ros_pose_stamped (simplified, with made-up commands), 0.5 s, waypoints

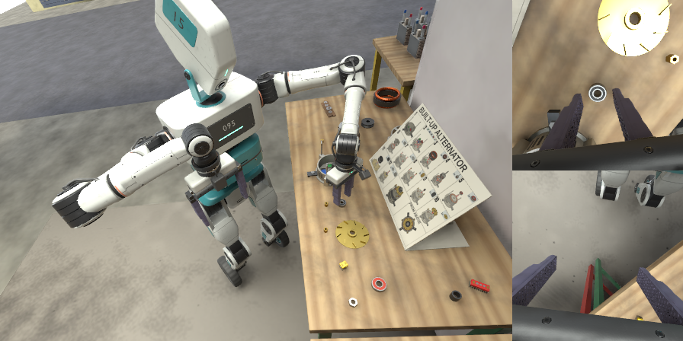R 332 -168 254, 0 0 -100, 0 100 0, 128. L 445 226 44, 0 0 -100, -1 -100 0, 48. Base. Camera 837 -313 887, -62 34 -71, 61 78 -16
right_pose: {position: {x: 0.3324, y: -0.1679, z: 0.2536}, orientation: {x: 0.000, y: 1.000, z: 0.001, w: 0.000}}
right_gripper: {position: 0.1280}
left_pose: {position: {x: 0.4454, y: 0.2261, z: 0.0438}, orientation: {x: 1.000, y: -0.005, z: 0.000, w: 0.002}}
left_gripper: {position: 0.0479}
base: {forward: 0.0000, left: 0.0000, turn_left: 0.000}

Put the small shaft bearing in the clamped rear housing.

left_pose: {position: {x: 0.4451, y: 0.2268, z: 0.0191}, orientation: {x: 1.000, y: -0.005, z: 0.001, w: 0.001}}
base: {forward: 0.0002, left: 0.0000, turn_left: 0.000}
